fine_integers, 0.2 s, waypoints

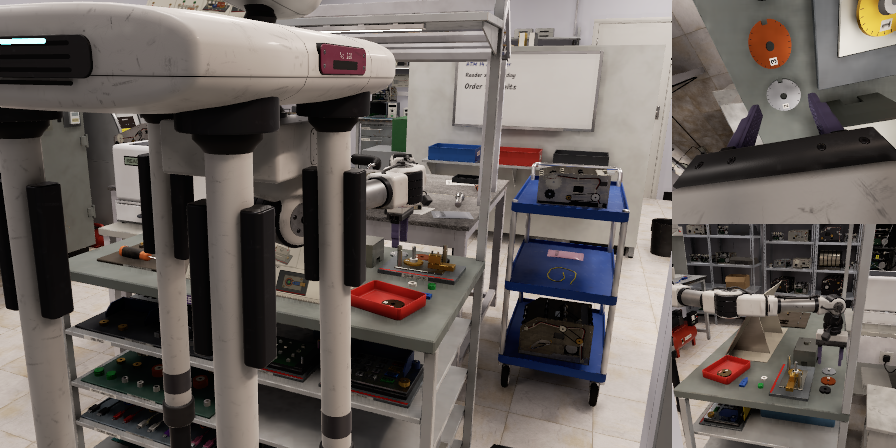R 930 -7 47, 0 -1 -100, -100 2 0, 65. Base. Camera -632 -476 514, 89 38 -25, 40 -92 1
93037,-709,4674,21978,-22427,87,6490,0,0,0

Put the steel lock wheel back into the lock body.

93140,-682,2739,21967,-22421,68,6490,-1,17,0
